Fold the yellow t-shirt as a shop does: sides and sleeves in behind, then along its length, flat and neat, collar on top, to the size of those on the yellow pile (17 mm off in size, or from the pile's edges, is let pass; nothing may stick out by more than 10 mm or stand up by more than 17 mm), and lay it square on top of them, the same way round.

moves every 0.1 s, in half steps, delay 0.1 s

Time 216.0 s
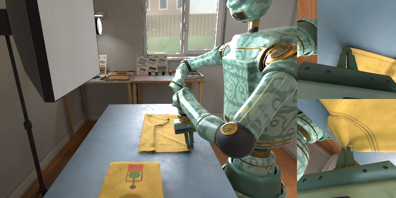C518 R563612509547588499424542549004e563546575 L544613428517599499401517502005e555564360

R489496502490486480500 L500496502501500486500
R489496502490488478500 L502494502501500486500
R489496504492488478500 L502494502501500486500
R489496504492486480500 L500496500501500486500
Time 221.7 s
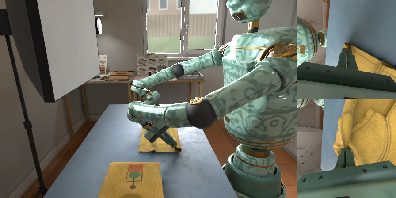C518 R520607513564577498431557455004e545549550 L528611429571571498429571501005e540554382

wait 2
R496500497 L500500500
R491500494498498502500
R489500492 L498500500
R491502494500498502500
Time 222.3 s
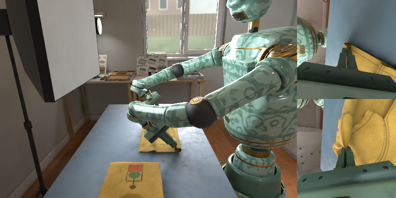C518 R518607512564577498431556454004e545549548 L528611429571571498429571501005e540554382

R491502494500496502500 L498500500
R491502492498496502500
R489500494498498502500
R491500494 L500500500
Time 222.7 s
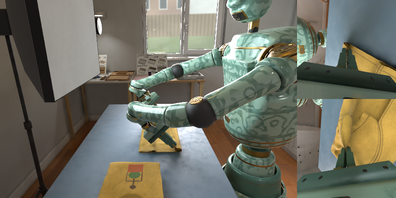C518 R516608511563577499432555452004e543550545 L527611429571571498429571501005e539554382

R494500497500498502500
hold
hold
hold
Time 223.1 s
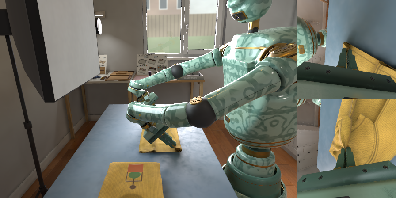C518 R515608510563578499432554451004e543550544 L527611429571571498429571501005e539554383

hold
L500498498
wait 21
R496502497 L500500500502500500500
R493504495500500502500 L498500500
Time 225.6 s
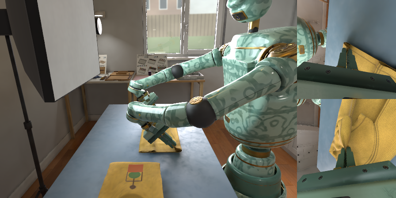C518 R515608510563578499432554451004e543550543 L527611429571571498429571501005e540554382

R493504495 L498500500
R493502495500500502500 L498498502
hold
hold
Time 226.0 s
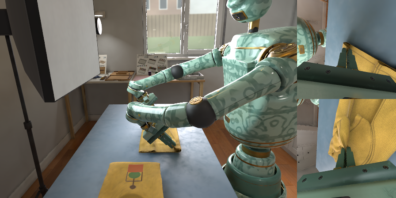C518 R513609509562578499431554452004e542550541 L526611429571571499429571502005e539554383

hold
hold
R500500500500500502520 L500500500500500502518
R498500500499502504500 L498500500
R498498500499502506500 L498498500499500504500
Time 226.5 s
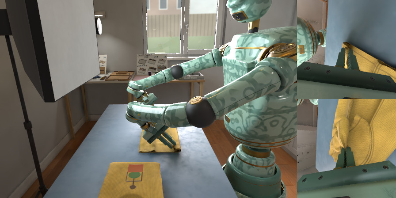C518 R513609509561579499430553452023e543550542 L526611429570571498429570502023e539554383

R498498500500500508500 L498498500501500506500
R491498496500500512500 L492500499502500513500e508510487
R485498491501500516500 L486500499500500520500
R481498490500500520500 L484500499499500524500
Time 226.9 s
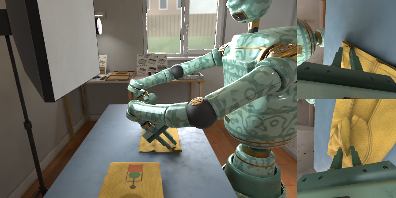C518 R511609509555583498426548452024e544551544 L525611429565576499424565502023e541556380

R481498492500500520500 L484500499499500524500
R481498492500500520500 L484500501500500522500
R481496490500500520500 L482500501500500522500
R481496490500500522500 L482500501500500522500
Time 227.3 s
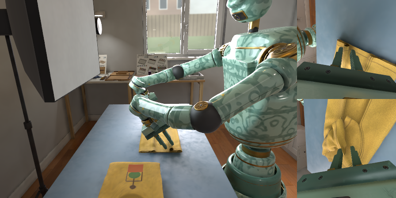C518 R507608507542591498420536452024e545552546 L521611429551586499414551502023e542557377

R481498492500500522500 L484500499499500524500
R481498492500500520500 L484498499501500525500
R483494495500500520500 L484496499502500523500
R495484513501500516500 L489488492501500518500
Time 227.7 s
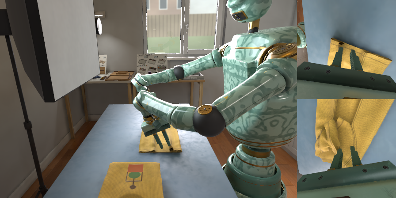C518 R503608505527596499415524452024e547553549 L517611429535594499406535502023e544558374

R505476536501500514500 L495478483499500516500
R512470545501500514500 L498472479499500514500
R512470545500500512500 L500472480499500514500
R512470545500500512500 L500472480501500514500e511496472
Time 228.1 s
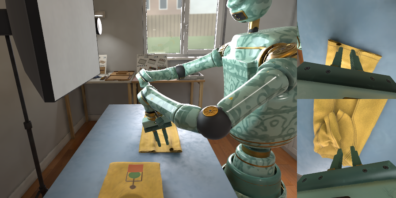C518 R504603512516599500413514453024e552551560 L515607426523597499403523502023e546556367

R512470545500500512500 L500472480502500513500
R511468547500500512500 L498472479500500512500
R511468547500500512500 L498472479499500514500
R512470545502500513500 L500472480499500514500
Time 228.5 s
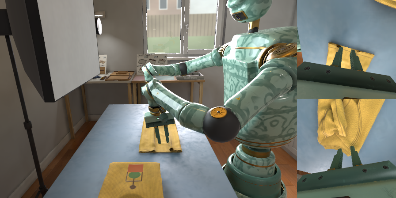C518 R506596522507600499412505452024e559548570 L515601422513599500401513502023e548554361

R511472541502500513500 L500474480500500512500
R507482526 L498482487500500508500
hold
hold
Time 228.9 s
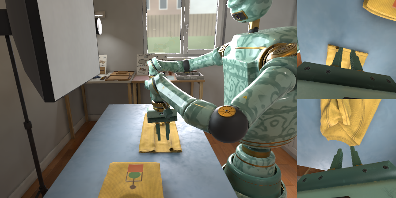C518 R508592529499600500412499453024e563546575 L515597418505600500400505502023e550552358

R500500500
R503500496500500500483
R514506480500500502500
R527514462
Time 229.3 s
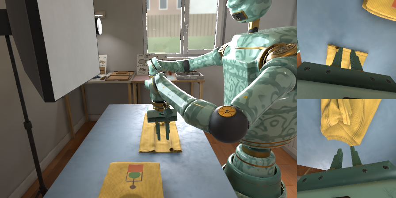C518 R508592528500600500412500453007e563547575 L515597418505600500400505502023e549552358

R533518455497500504500e503522493
R533518455
R533518453497500504500
R533518453
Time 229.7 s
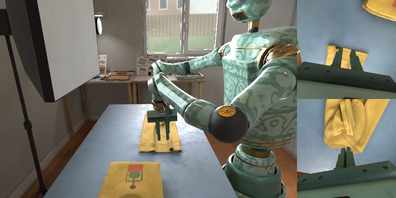C518 R515596519497600499412497453004e563551573 L515597418505600500400505502023e549552358

R533518453497500504500
R533518453
R533518453497498504500
R531518457
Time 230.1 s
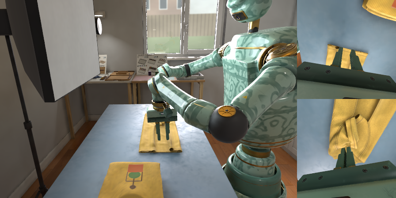C518 R521600509495600497412494452004e563555571 L515597418505600500400505502023e549552358

R519510473
hold
hold
hold
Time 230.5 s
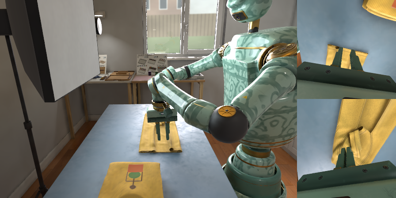C518 R525602504494600497413493452004e562556569 L514597418505600500400505502023e549552358

hold
R501506504500504502500
R502514509500508502500
R504518513500510500500
R504518513500510500500
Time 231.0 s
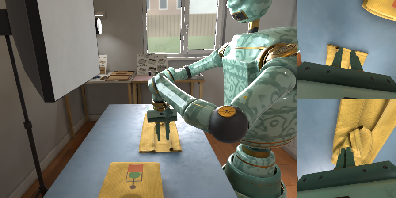C518 R525604505494600497411493455004e564557570 L515597418505600500400505502023e549552358

R504518511500510500500
R504516509500510500500
R503516507
R501518504
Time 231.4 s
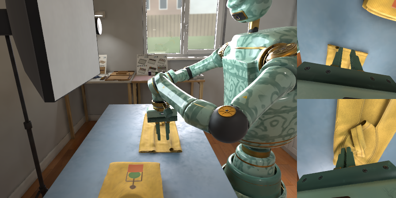C518 R525608508494600497408493462004e566558571 L515597418505600500400505502023e549552358

R500516500
R500516498500500500497
R500516500
R502516500500500500506
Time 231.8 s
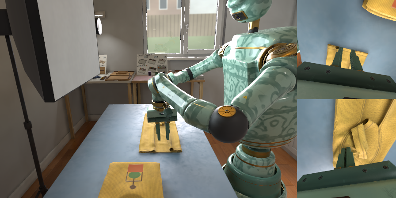C518 R525611508494600497408493462000e567560571 L515597418505600500400505502023e549552358

R500516500
R500516500
R502510500
hold
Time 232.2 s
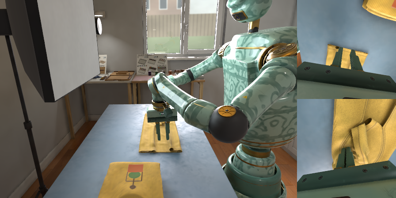C518 R525615508494600497408493462002e568562570 L515597418505600500400505502023e549552358

hold
hold
R498504500500500500508
R494504497500500500515
R493504497
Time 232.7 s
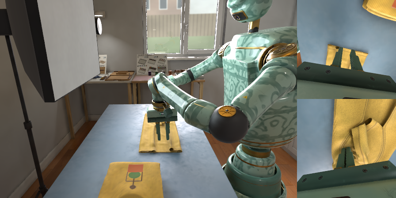C518 R525615508493600497408493462008e568562570 L515597418505600500400505502023e549552358

R494504497500500500508
R493504497
R493504497500500500507
R492504499
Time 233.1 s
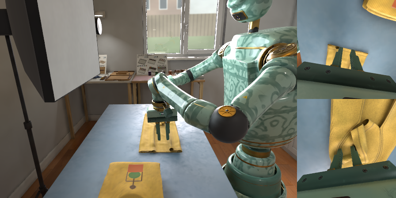C518 R523615507493600497408493462031e567562569 L515597418505600500400505502023e549552358

R492504499500500500507
R493504497
R493504497500500500507
R493504497
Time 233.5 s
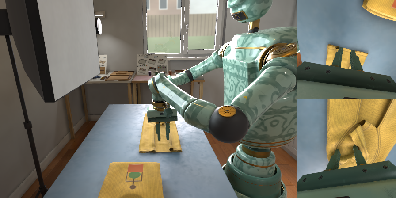C518 R522615506494600497408493462045e565562568 L515597418505600500400505502023e549552358

R493504497500500502507e501510492
R493504497
R492504499500500502507
R493504497
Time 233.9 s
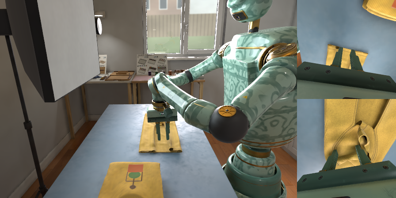C518 R520614506494600497408493462059e565563567 L515597418505600500400505502023e549552358

R493504497500500500507
R493504497
R492504499500500502507
R492502499
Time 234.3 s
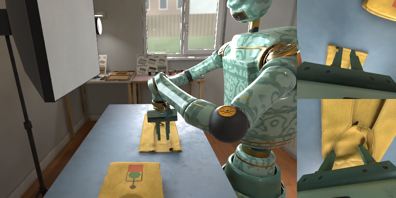C518 R519614505494600497408494462073e564563565 L515597418505600500400505502023e549552358

R493504497500500502507
R491504496
R493502497500500502507
R493504497
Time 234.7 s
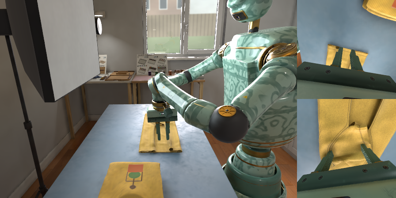C518 R517614504494600498408494462088e563563564 L515597418505600500400505502023e549552358

R493504497500500502507
R491502496
R492502499
R494504499
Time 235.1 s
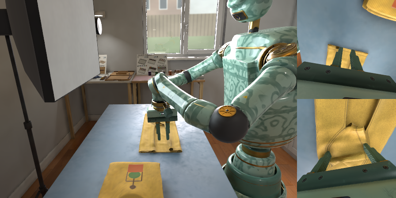C518 R515614504495600498408494462095e561563563 L515597418505600500400505502023e549552358

hold
hold
R498484500500504500500 L492500499500510502518
R498464500501508496500 L487500495499518506500
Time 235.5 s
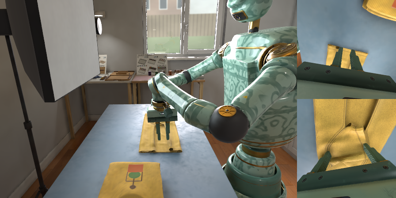C518 R515614504495600498408494462095e561562563 L514597418505600500400505503025e549553358

R498454500501510494500 L483500495500522508500
R503452496501512494500 L485500495500524508500
R513464486501520496500 L485498495501530504500
R519476475500530498500 L482498497500534502500
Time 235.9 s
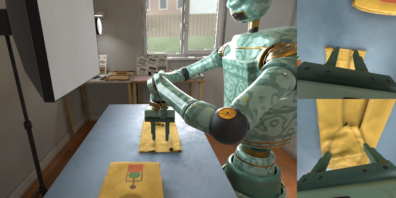C518 R515605503498600499405498470095e557556563 L511597417500600500402500520041e550554358

R524482470500536500500 L480496496500536500500
R526482468500538500500 L480496496500536500500e497512514
R526484470500538500500 L482496499500536500500
R524484470498538500500 L482498499500536500500
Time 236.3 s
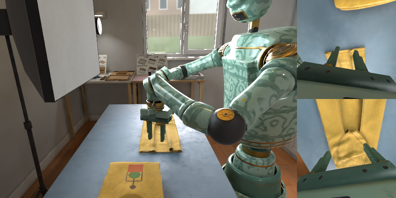C518 R520601497499600500400499496095e553553561 L506596417500600500411500546041e549556361

R524484470498536500500 L482498497500536502500
R524482468500536500500 L482498497500536502500
R526482468500538500500 L480496496500536500500
R526484468498538500500 L480496496500536500500
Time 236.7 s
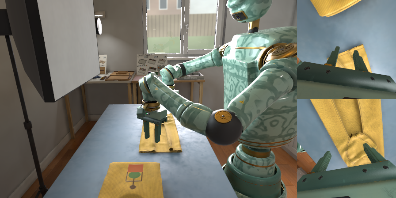C518 R525598490498600500403498524095e550549558 L502596416500600500427500568041e548557364

R524484468498538500500e483488481 L482496497500536500500
R524482470498536498500e484486479 L482498497500536502500
R526482470498536498500e482482478 L482498499502536502500
R524482470500538500500e482478478 L482496497500536500500
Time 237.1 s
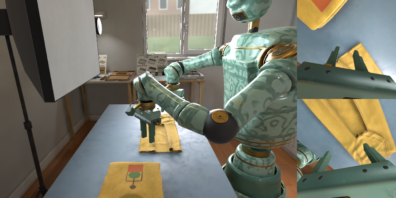C518 R531594484499600499413499550095e546545554 L498595415500600500448500585041e547558366

R526484468500538500500 L482496497500536500500
R524482468498538500500 L480496498500536500500
R526484470498536500500 L482498497500536500500
R526482470500538500500 L480496496500538502500
